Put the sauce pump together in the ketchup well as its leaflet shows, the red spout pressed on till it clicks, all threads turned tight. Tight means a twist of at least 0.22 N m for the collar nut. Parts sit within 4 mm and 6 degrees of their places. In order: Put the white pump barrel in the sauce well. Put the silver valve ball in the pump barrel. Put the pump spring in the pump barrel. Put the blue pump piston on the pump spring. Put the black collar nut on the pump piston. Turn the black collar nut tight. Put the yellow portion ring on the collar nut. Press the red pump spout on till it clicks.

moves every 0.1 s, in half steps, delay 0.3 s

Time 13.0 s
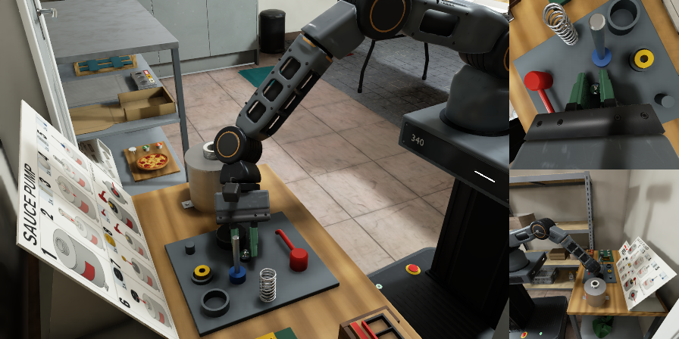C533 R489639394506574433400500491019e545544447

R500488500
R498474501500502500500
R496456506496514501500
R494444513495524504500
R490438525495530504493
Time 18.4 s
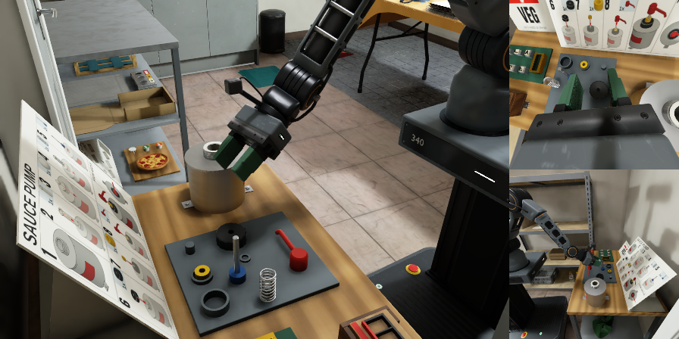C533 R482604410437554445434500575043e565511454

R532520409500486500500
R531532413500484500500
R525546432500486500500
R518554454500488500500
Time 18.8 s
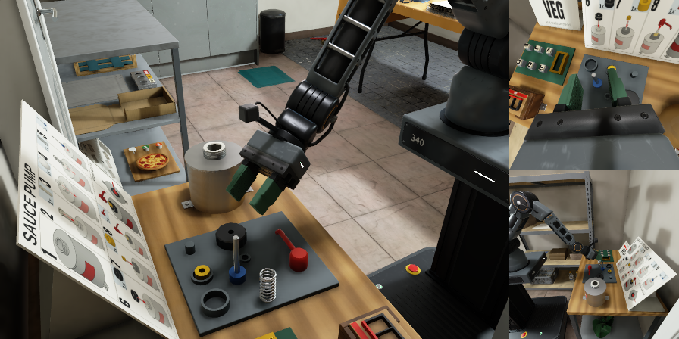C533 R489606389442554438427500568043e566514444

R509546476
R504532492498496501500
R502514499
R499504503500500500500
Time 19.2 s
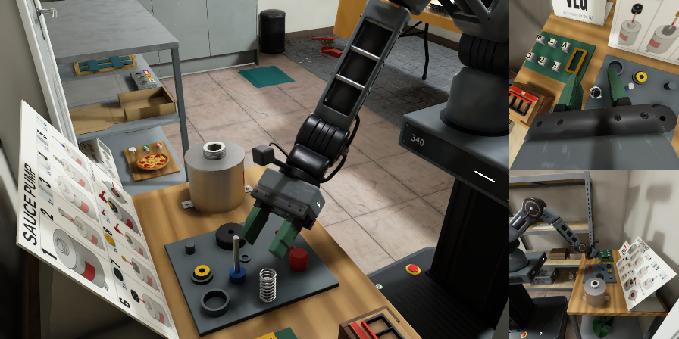C533 R495616373449554433420500560043e564522436

hold
hold
hold
R500506500
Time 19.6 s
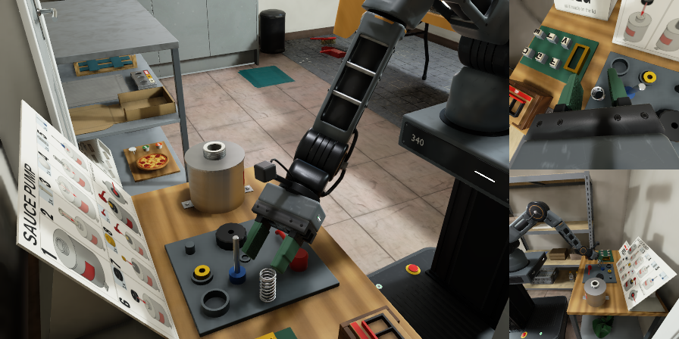C533 R495620372450553432419500559043e562525434

R501516502
R501526502
R500532500498500501481
R500528500
R500520500
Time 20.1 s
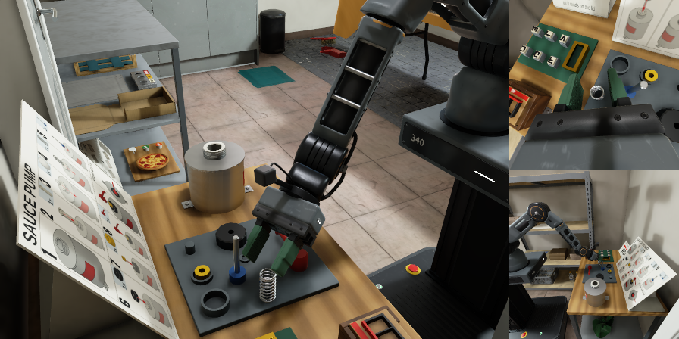C533 R495623372450554432419500559043e561526434

hold
hold
hold
R501500502500500500492
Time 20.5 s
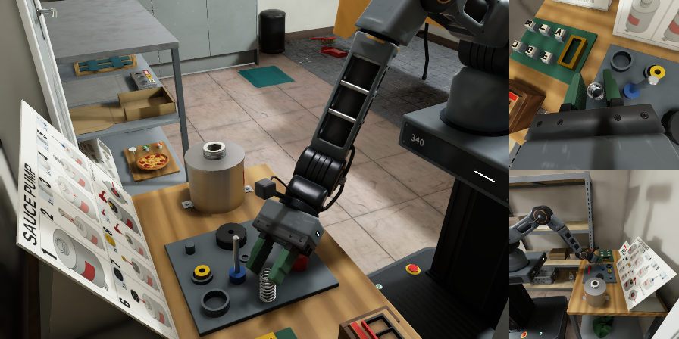C533 R495628372450553432419500559026e559530432

hold
R500500500
R500500500500500500504
hold
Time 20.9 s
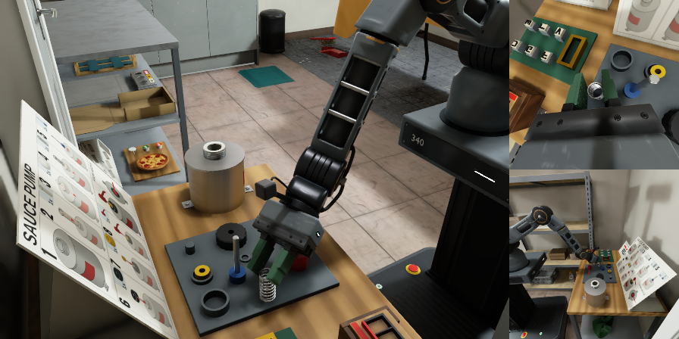C533 R495628372450553432419500559026e559531432

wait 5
R500488500
R499472503500502500500
R494450515500506500500
R488438532500510500500
R478438558500516500500
R472444577500520500500
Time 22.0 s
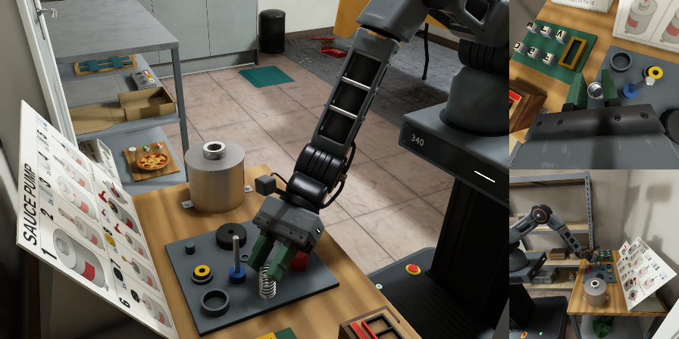C533 R495625373449553432420500560026e560528433

R467452588500520500500
R466460590500520500500
R466464592500518500500
R465466595500518500500
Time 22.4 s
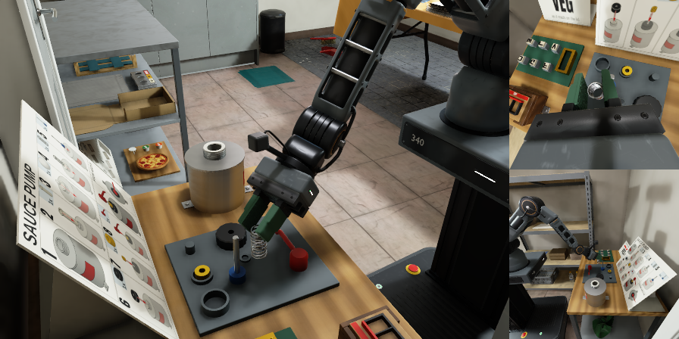C533 R491612384442553438427500568026e564518441

R465468595500518500500
R464468593500518500500
R465466595500518500500
R465466595500518500500
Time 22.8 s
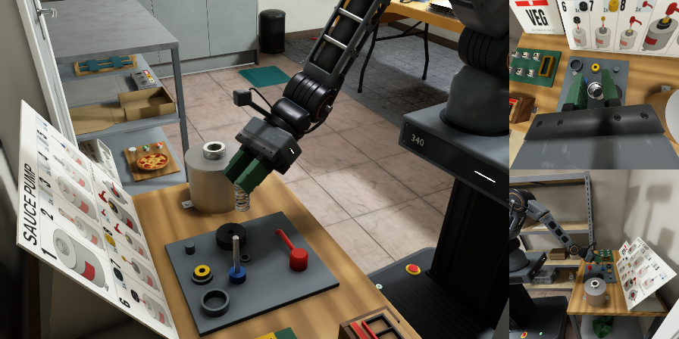C533 R483603405434553447437501578026e566511451

R467472594502520499500
R465476595501520502500
R468488590501520502500
R473500575500518500500
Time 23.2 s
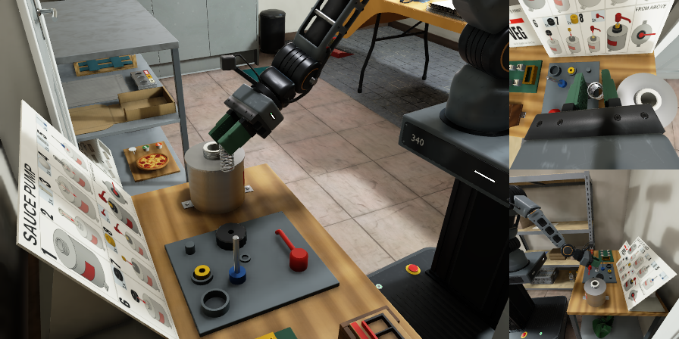C533 R476596426427553456448501586026e568508460

R484514546500512500500
R493522517
R499516503
hold
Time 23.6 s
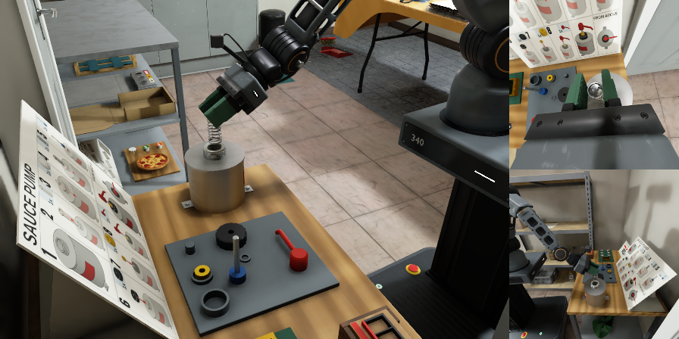C533 R469593446422553467461500592026e568507467

hold
hold
hold
R500506500
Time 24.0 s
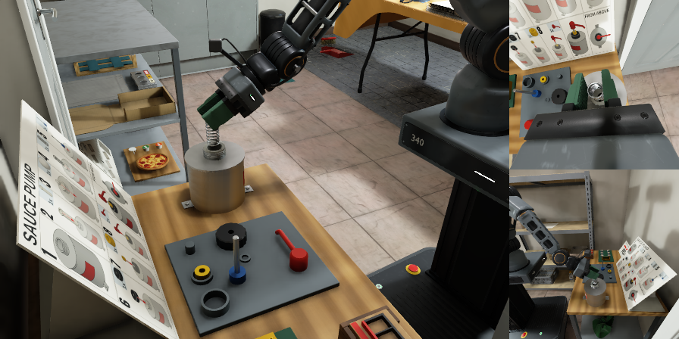C533 R468596448421552469463500593026e566509467

R500514500
R500522500
R500526500
R500534500
R502540499
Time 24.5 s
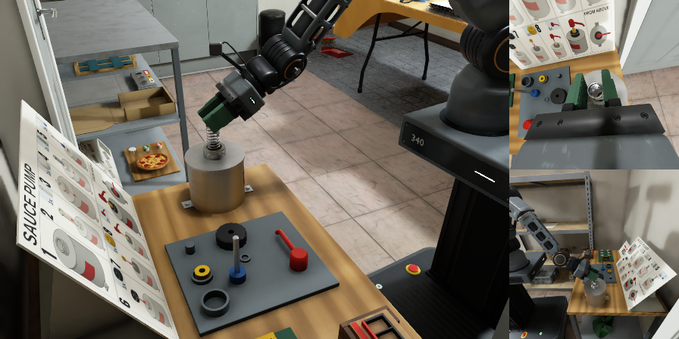C533 R468599448421552468463500593026e565509467

R500534500
R500524500500500500510
hold
R500502500
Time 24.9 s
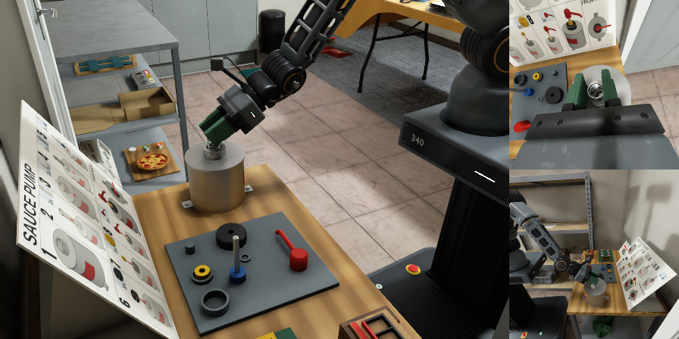C533 R468606448421552469463500593026e561513467

hold
hold
hold
hold
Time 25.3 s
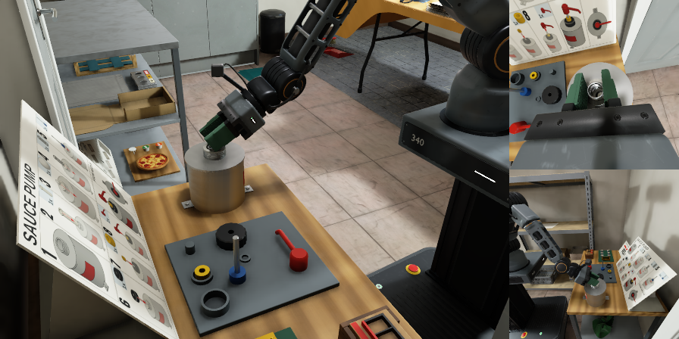C533 R468609448421552468463500593029e559515467

hold
R500488500
R501476496
R506470468500494500500
R513474434500486500500
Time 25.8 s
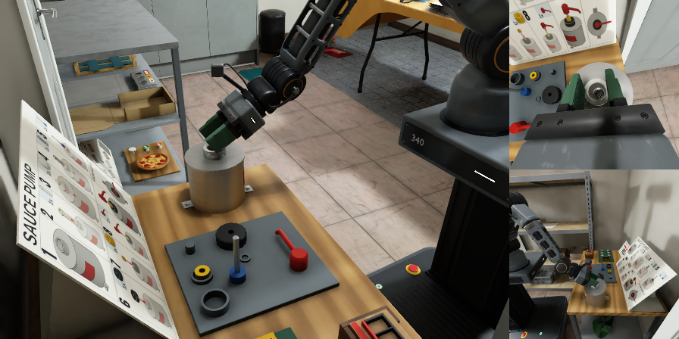C533 R468608448421552469463500593036e559515467

R518486411500480500500
R520498400500478500500
R521506395500478500500
R521510395500478500500
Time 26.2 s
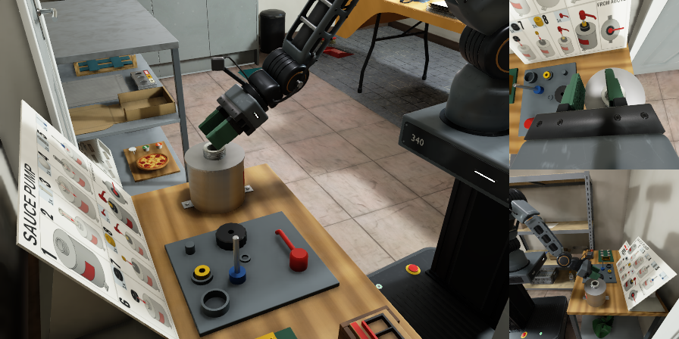C533 R470603438423552463457500590036e563512464

R521510395500480500500
R521510395500480500500
R521512395500478500500
R522514397500478500500
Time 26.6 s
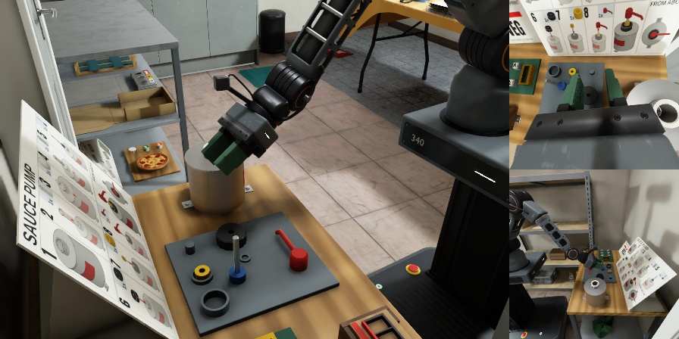C533 R475604415430553451443500582036e563513456

R520516406500480500500
R518518418500484500500
R511520447500490500500
R505522477
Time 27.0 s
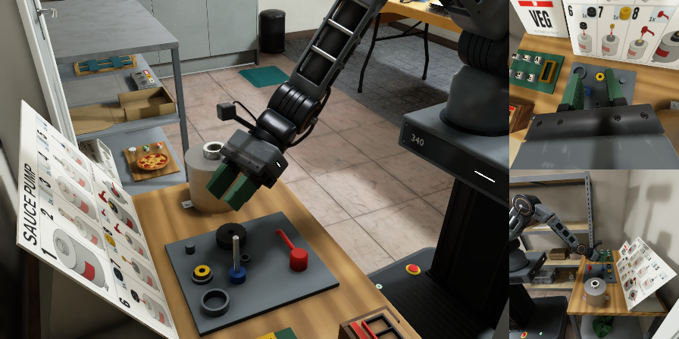C533 R480607392439553441430500572036e562517446

R501512496
hold
hold
R501500502
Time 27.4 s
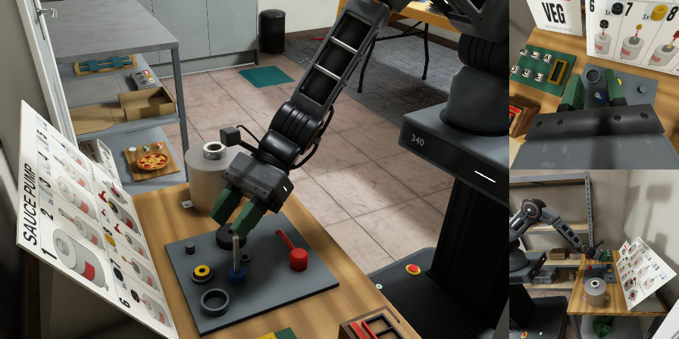C533 R482611382443553438426499567036e561522441

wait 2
R500510500498500501500
R500522500
R500536500
R500542500500500500472
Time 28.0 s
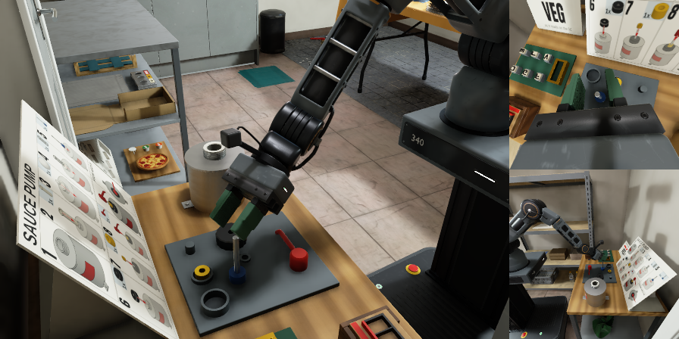C533 R482611382443553437426500567036e561522440

R500536500
R500524500
R500512500
hold
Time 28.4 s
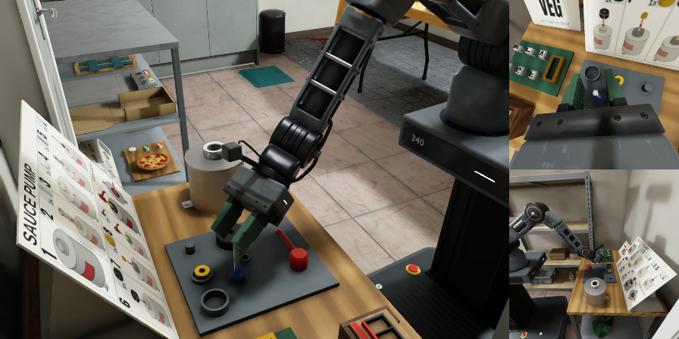C533 R482619382443552437426500567036e558527439

hold
R500500500499500498488
hold
hold
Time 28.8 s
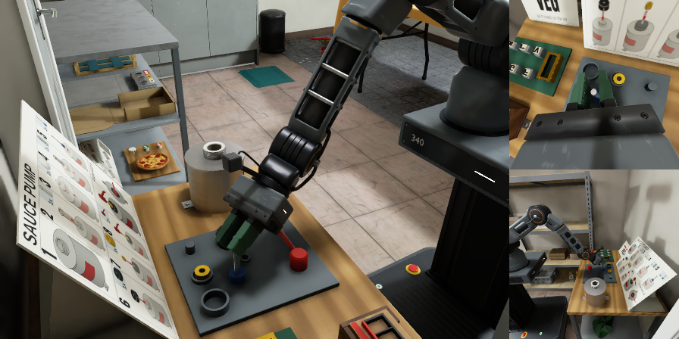C533 R482622382442552437426500567012e557529438

hold
R500490500
R499476504
R497458522501504502500
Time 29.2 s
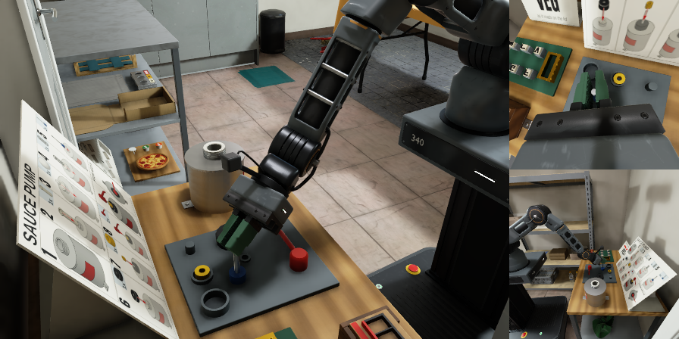C533 R482622382443552437426501567009e556529438

R490446546500508500500
R483442567500514500500
R481448581500520500500
R480452588500522500500
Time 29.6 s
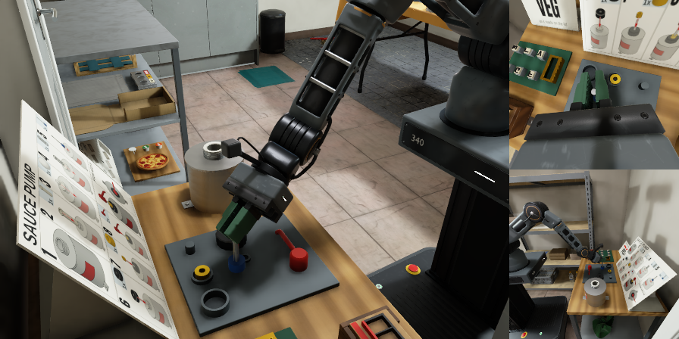C533 R481615385441552438428500569009e558525440

R478454590500520500500
R478456590500518500500
R478456590500518500500
R479456592500518500500
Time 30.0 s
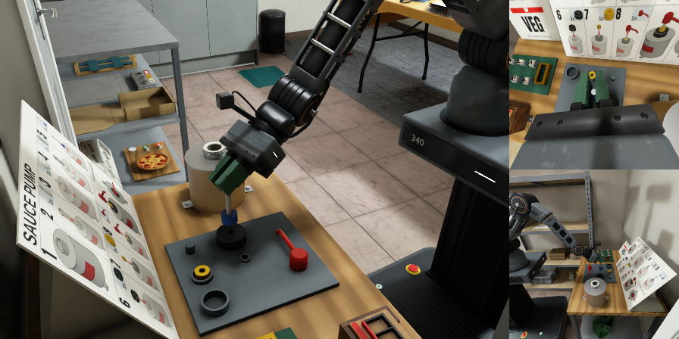C533 R477604404433552447438500579009e563515449

R479456592500518500500
R479460592500520500500
R479464592501522502500
R480476588501520502500
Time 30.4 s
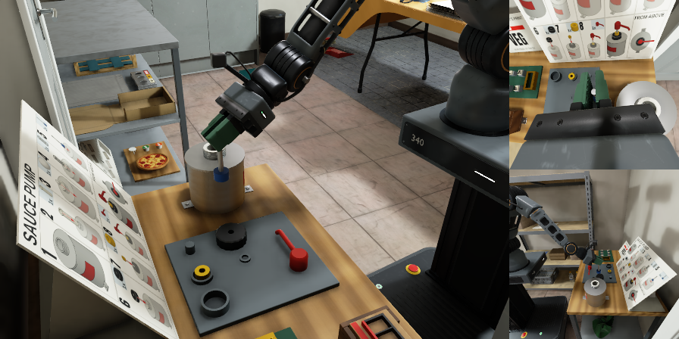C533 R472594424427552456449501586009e567509458

R483492574500516500500
R490508544500512500500
R495520517
R499516503
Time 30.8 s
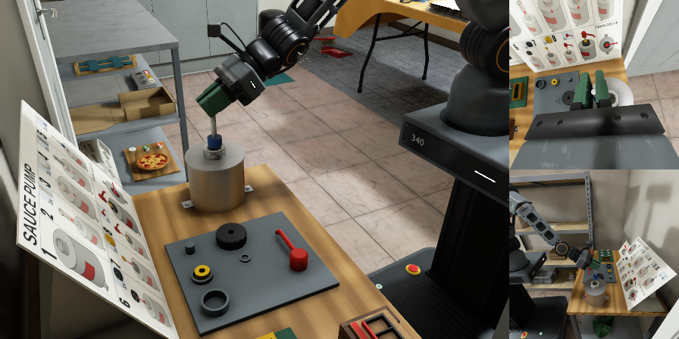C533 R468588444421552468462500593009e571505465

hold
hold
hold
R500500500
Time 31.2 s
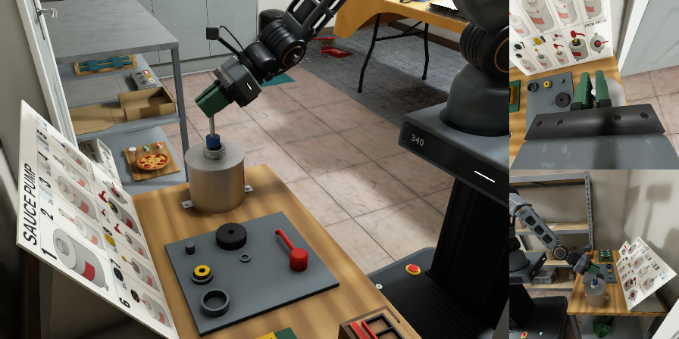C533 R467590448420552471466500594009e569506467

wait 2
R500506500
R500512500
R500518500
R500522500
R502530499
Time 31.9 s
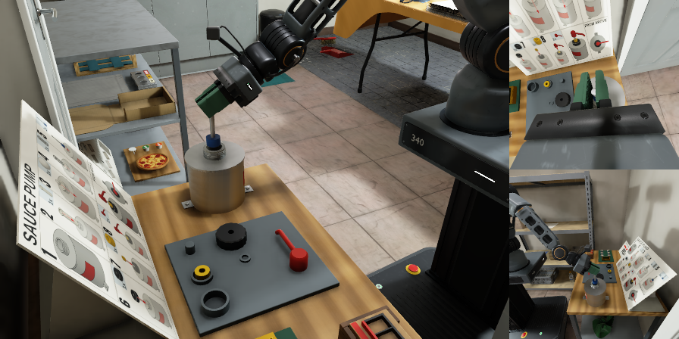C533 R467591448420552471466500594009e568507467

R500536500
R500530500
R500520500500500500525
R502510499
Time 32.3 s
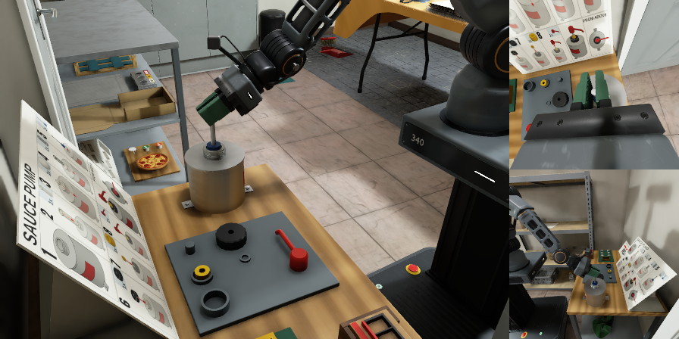C533 R467596448419552471466500594009e566509467

hold
R500500500
hold
hold
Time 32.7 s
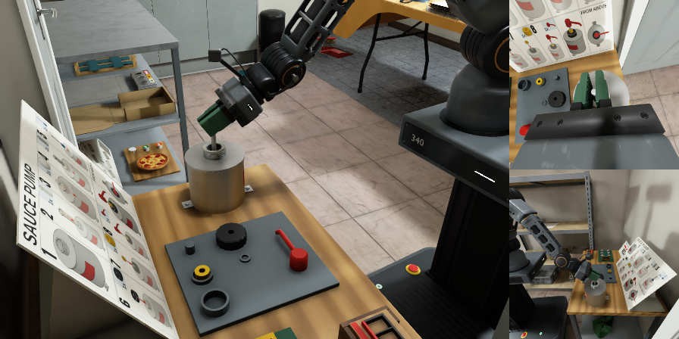C533 R467601448419552471466500594011e563511466

hold
hold
R500488500500500500540
R499476498501498497500
R504468492506492494500
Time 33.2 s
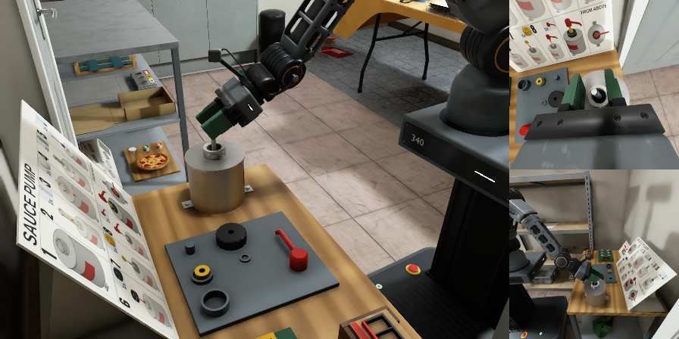C533 R467601448419552471466500594034e563511466

R506466485513486489500
R508474474516482486500
R512486466518482483500
R510498467516484486500
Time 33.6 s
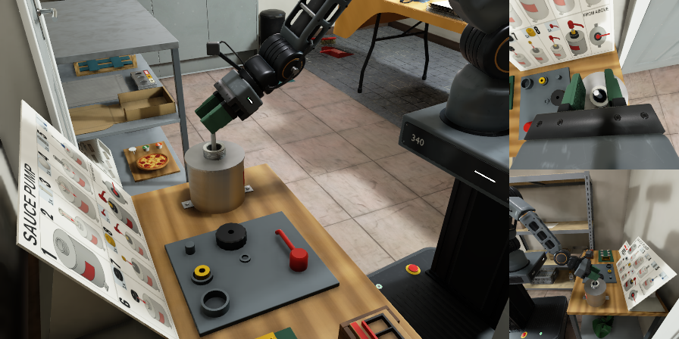C533 R467597447422554470463499593035e566509466

R508502470514484487500
R510508467514482487500
R512512462514482487500
R515518452516480484500
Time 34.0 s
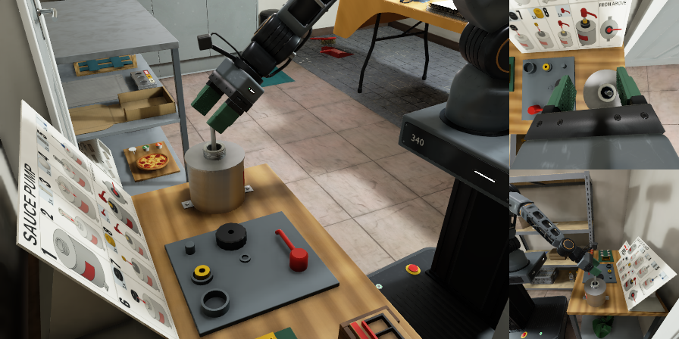C533 R469593440433566468451493587072e569507465

R517522445519478483500
R519528445521478482500
R520532447519478481500
R517536452519478481500
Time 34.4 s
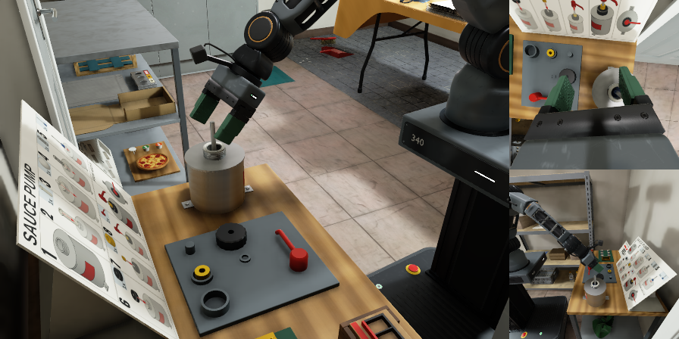C533 R472596431445577467438489578074e567508461

R517542456521478480500
R514546461521478480500
R512550468519478483500
R511552477519478483500
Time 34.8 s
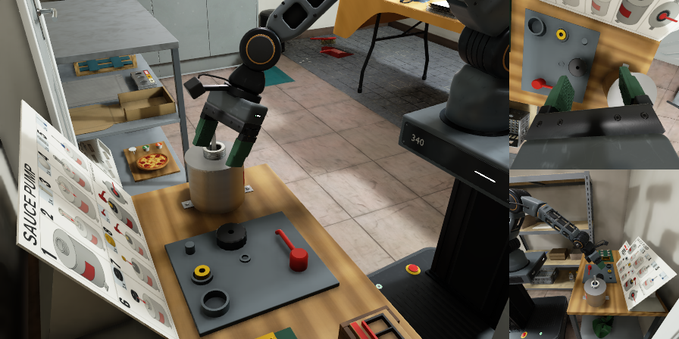C533 R476603420462589473424488564074e564513454

R511552482519478481500
R508554487519478481500
R507558489519478483500
R506556494518480483500
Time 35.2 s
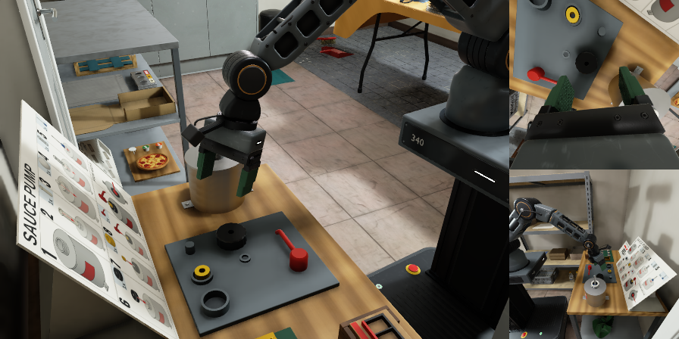C533 R479614413480596483413490549074e557522448

R506552498514484487500
R503540501509490490500
R501526502505494496500
R500512500
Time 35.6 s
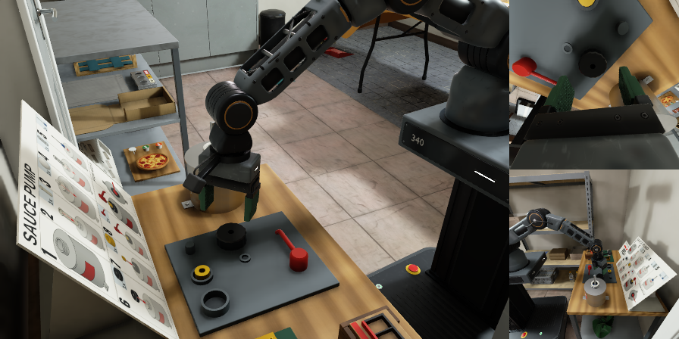C533 R481626411495600495406497533074e551535442

R500504500500500500500
hold
hold
hold
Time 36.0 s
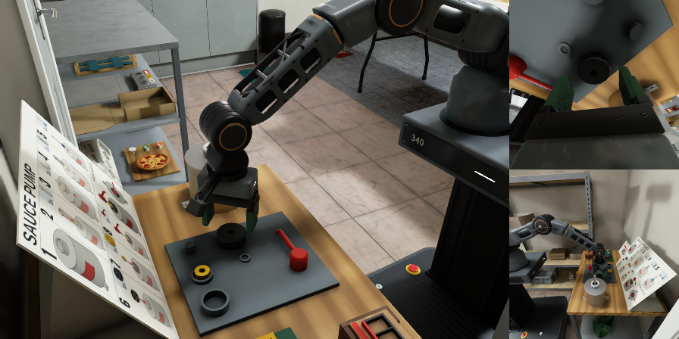C533 R481633411500600500404500528074e549541441

R500506500
R500516500
R501526502
R501532502500502500477
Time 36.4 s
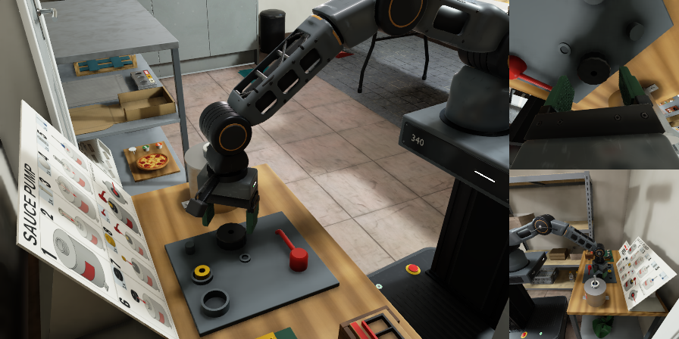C533 R481633411500600500404500528074e549541441

R500530500
R500520500
hold
R500502500
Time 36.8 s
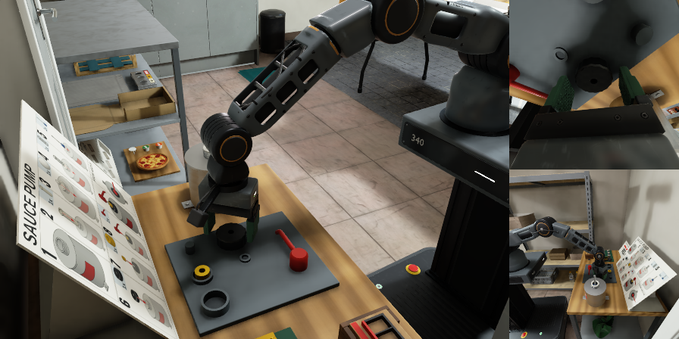C533 R482639411500600500404500529074e548544440

hold
R500500500500500500489
hold
hold
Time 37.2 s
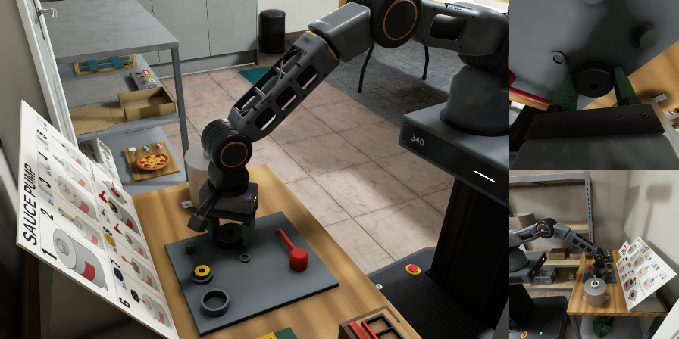C533 R481641411500600500404500529058e547546440

hold
R500488500
R500472500500498500500
R501450502500490500500
R499432504500480500500
R497422510500472500500
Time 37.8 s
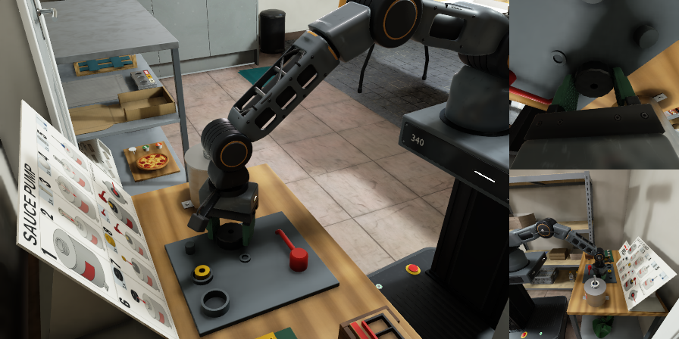C533 R481640411500600500404500529057e548545440

R495420517502468499500
R494424525502464499500
R491428535500464500500
R488434544499466498500
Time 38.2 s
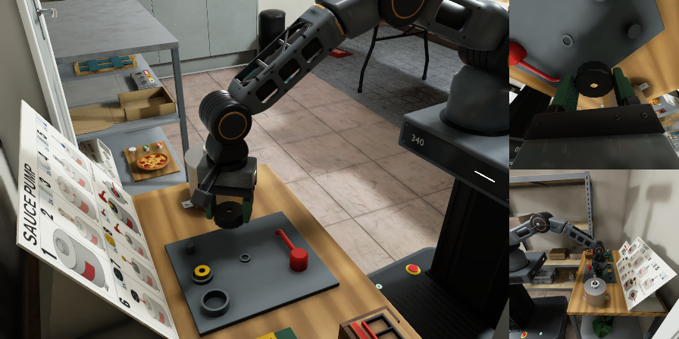C533 R481626412499600500401499515057e550537442

R488438551501464497500
R486444558502464499500
R484448565500464500500
R483452567500464500500
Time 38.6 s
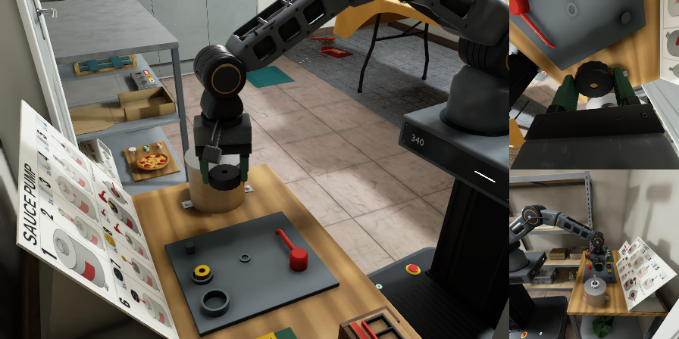C533 R479610419500600500401500488057e553528447

R482458565500466500500
R484466558500466500500
R487474553500464500500
R489484553502466499500
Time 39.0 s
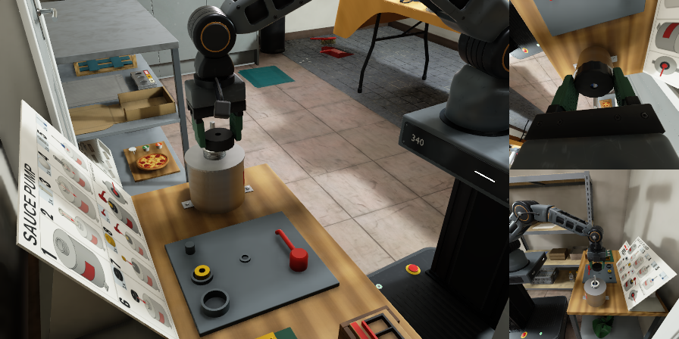C533 R476598433500600500408500461057e554523454

R487496549502472499500
R492516530500482500500
R498532511500492500500
R501536502
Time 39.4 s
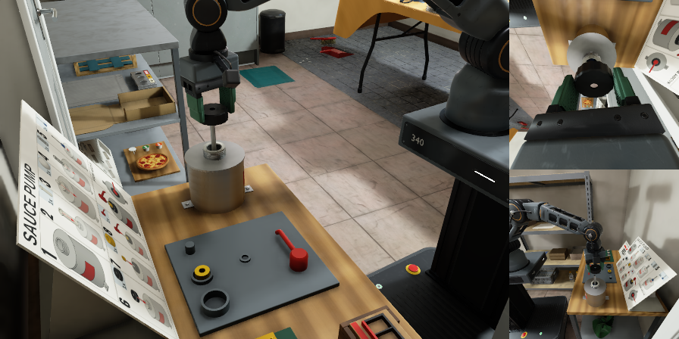C533 R473592446500600500422500438057e554522460

R500528500
R500514500
R500504500
hold
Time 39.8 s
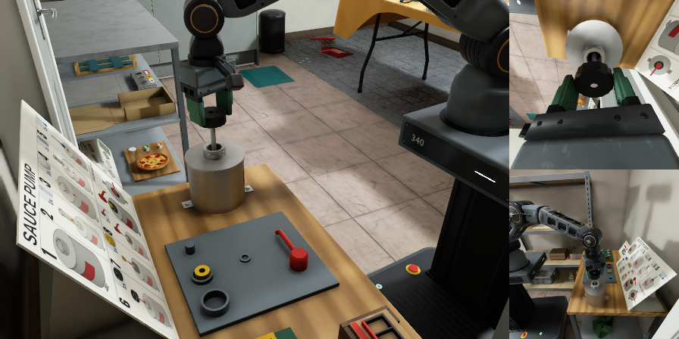C533 R472598450500600500427500431057e552524461

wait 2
R502502499
R501506497
R501508497
R500510500
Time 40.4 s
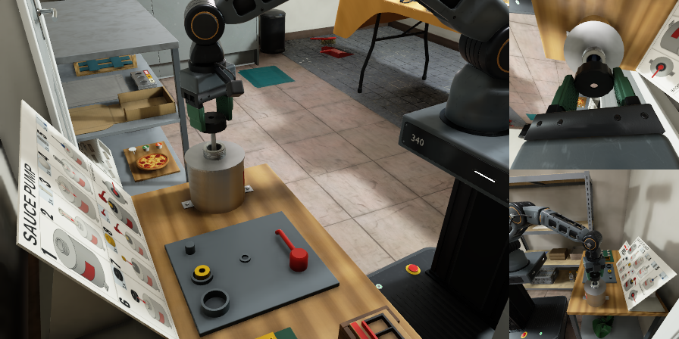C533 R472600450500600500427500431057e552524461

R500512500
R500512500
R500512500
R500510500
